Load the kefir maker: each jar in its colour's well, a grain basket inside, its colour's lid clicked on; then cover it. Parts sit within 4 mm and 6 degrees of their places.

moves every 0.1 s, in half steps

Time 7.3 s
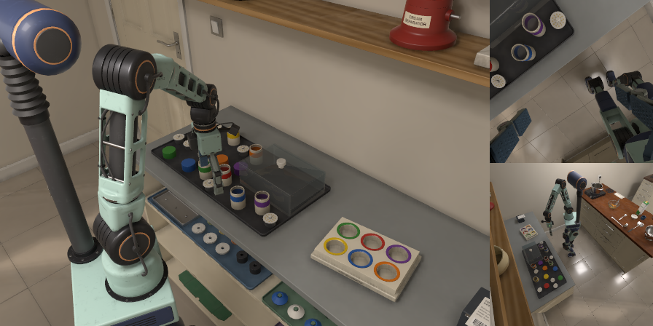C536 R466701509500600499535500406138e441582441

hold
B501502502
B503506508
B506512516
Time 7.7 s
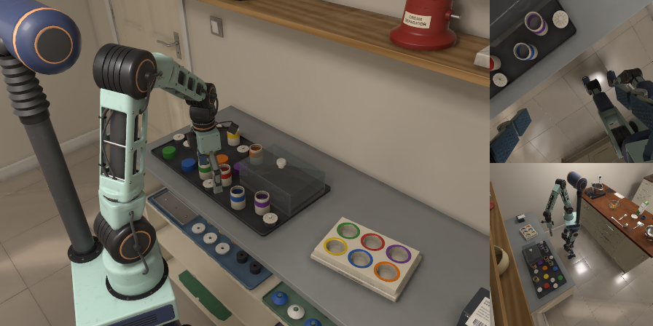C536 R465701512500600500536500407138e441582442

B508519523
B510524529
B512529535
B514532539
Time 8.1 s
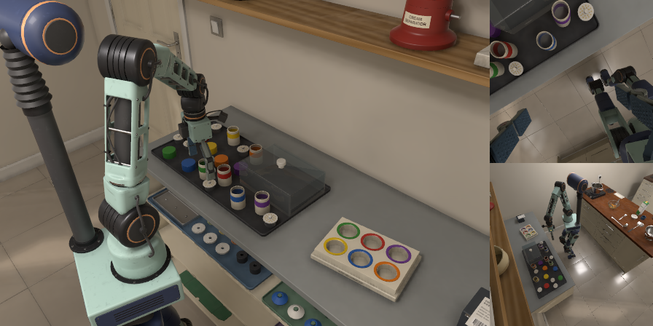C536 R457701528500600500545500411138e440582455

B515534541
B515535543
B515535543
B514533542
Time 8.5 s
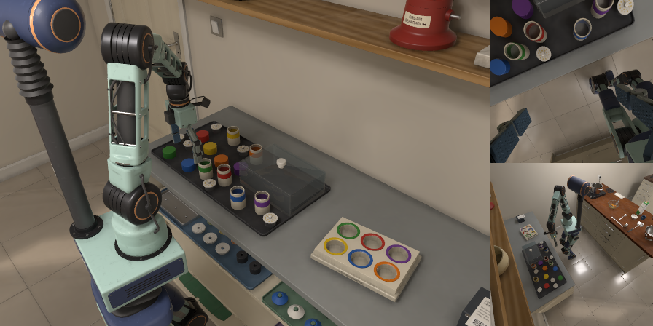C536 R444701547500600499555499416138e435582474

B513531539
B512528535
B511523529
B508518523
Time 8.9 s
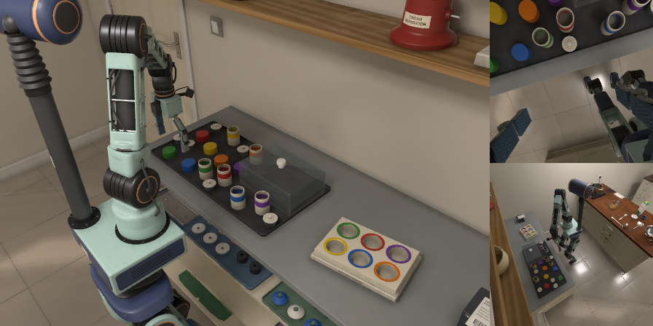C536 R430701564500600499564499423138e430582489

B505512515
B503506507
hold
hold
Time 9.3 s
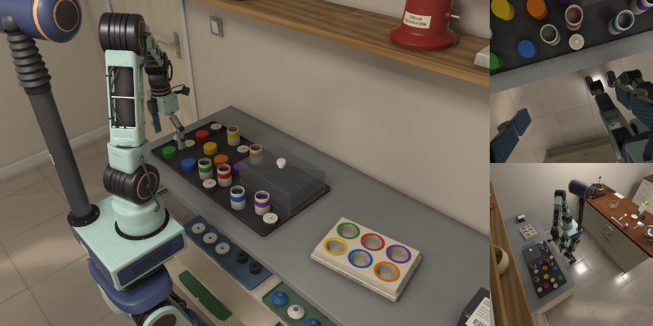C536 R427701566500600499566499425138e428582493

hold
hold
hold
R504502499500500500496
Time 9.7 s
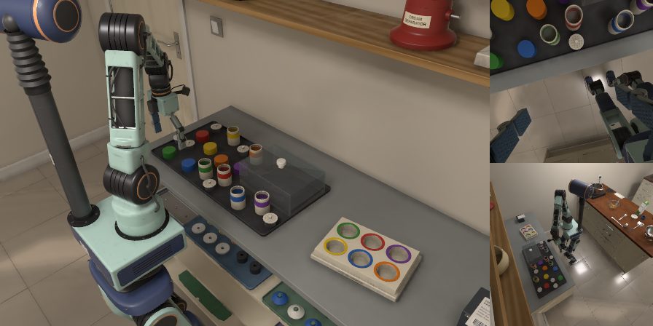C536 R427701566500600499566500425138e428582493

R520506494502498498500
R539514487503494496487
R567522479505488495500
R591532473507486493485
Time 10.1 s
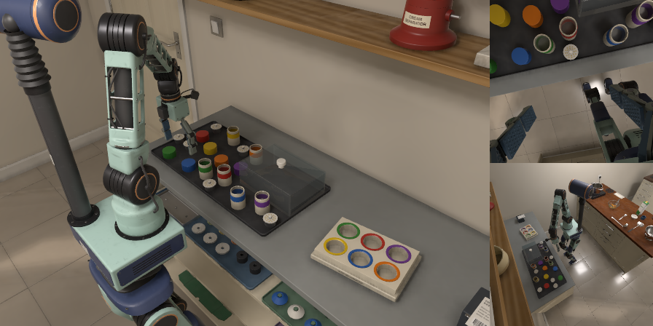C536 R439705562503600503571500429123e429582491

R602536467507484493500
R607536466508484491484
R613538466508484491500
R613538466510482492485
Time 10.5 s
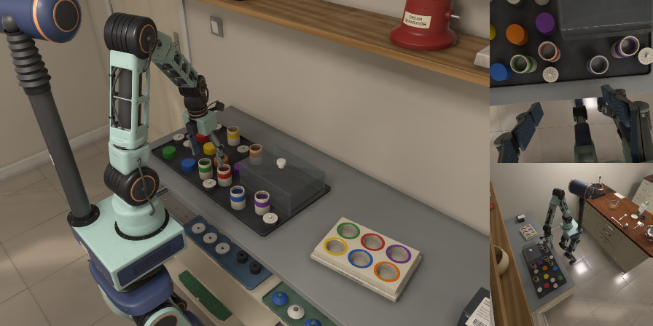C536 R463713555507599509579500439102e434582490

R611538465510482492500
R611538465510484492484
R613538466510484492500
R613536466510484492486
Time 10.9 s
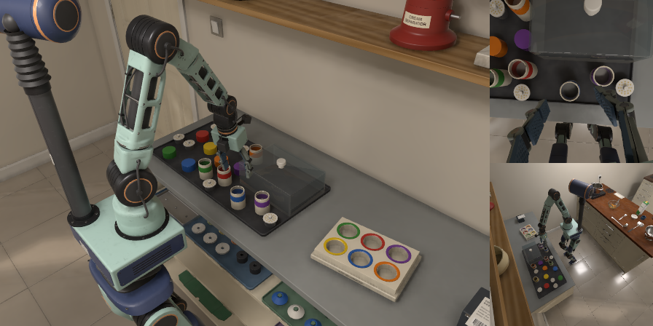C536 R487722547510598518587501450080e445584490

R606536468510484492500
R591534471509486494496
R563536482507492495500
R530534492503496496500
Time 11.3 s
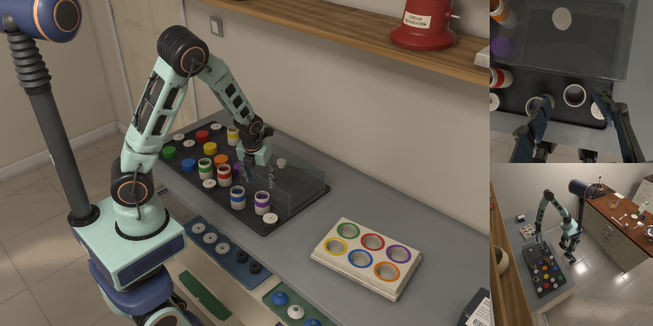C536 R504730541511596525591501458072e462590485

R508520500
R502506500
hold
hold
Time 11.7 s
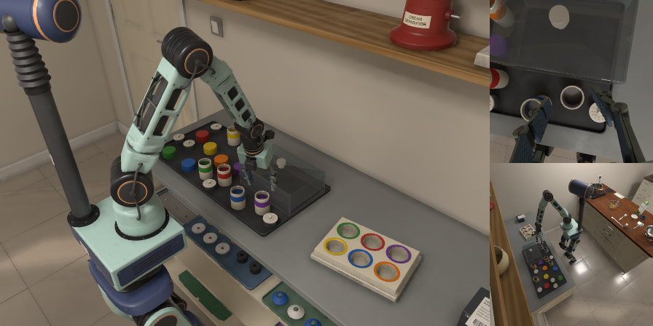C536 R504732541511596525591500458072e464592486

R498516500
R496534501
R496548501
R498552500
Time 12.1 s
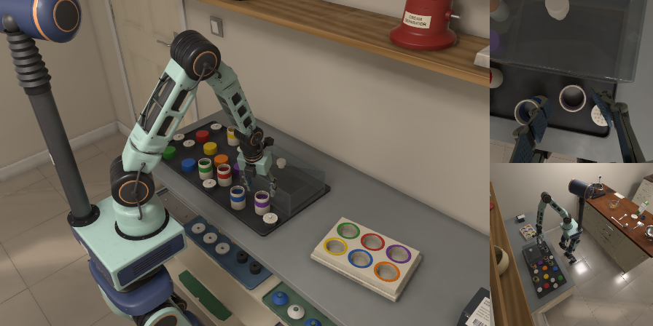C536 R504740541511596525591500458072e468595490

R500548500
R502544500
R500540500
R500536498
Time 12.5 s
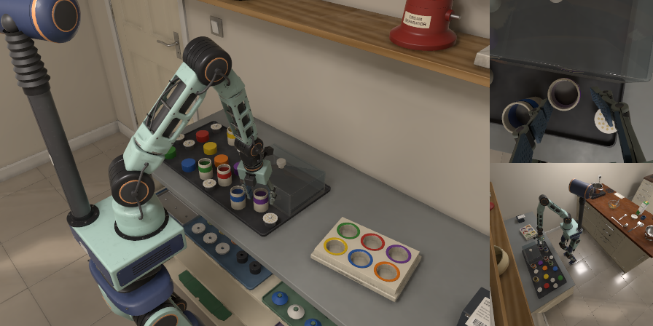C536 R503749541511596525591500458073e474601494

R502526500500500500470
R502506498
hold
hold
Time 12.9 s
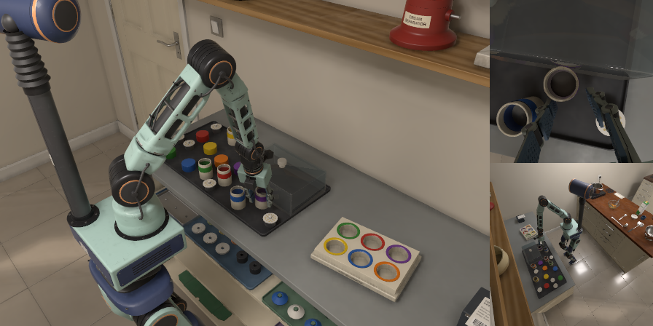C536 R503751541510596525591501459048e477603495

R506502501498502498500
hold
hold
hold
